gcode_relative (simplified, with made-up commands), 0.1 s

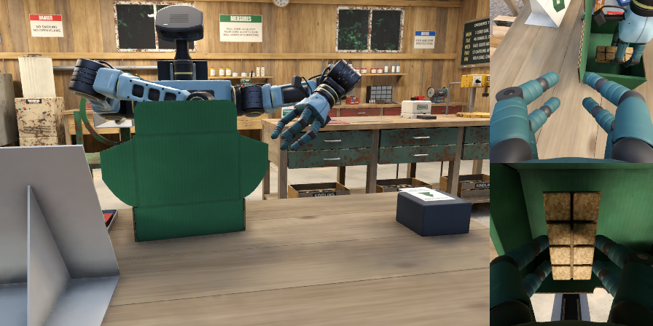R 457 34 75, 0 0 -100, 8 -100 0, 50, tips 19 -32 131, 19 34 131, -19 33 131, -19 -33 131. L 551 223 216, 24 -73 -64, -97 -23 -11, 29, tips 18 23 131, 19 -23 131, -19 -23 131, -19 23 131. Base. Camera 1383 -17 334, -97 17 -20, 17 99 -1

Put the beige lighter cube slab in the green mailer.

T1 G91 G1 X0.3 Y-0.1 Z-8.7 A0.0 B0.0 C0.0 S35.2
T2 G91 G1 X0.3 Y-0.1 Z-0.2 A0.0 B0.0 C0.0 S29.5
